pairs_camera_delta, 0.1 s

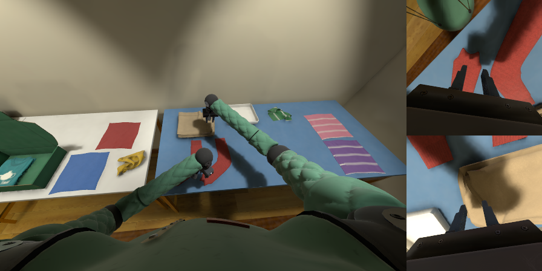R 51 -112 1043, -1 51 86, -100 7 -5, 35. L 4 232 825, 0 62 79, -66 -59 46, 34. Base. Camera 1667, 0 -61 -79

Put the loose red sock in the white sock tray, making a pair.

R: position x=+26 y=+31 z=-21 rotation rx=-2.1 ry=+0.0 rz=+0.0 grip=-3 | L: position x=+9 y=+9 z=+5 rotation rx=-0.1 ry=+0.6 rz=+0.8 | base forward=+0 left=+0 turn_left=+0.0
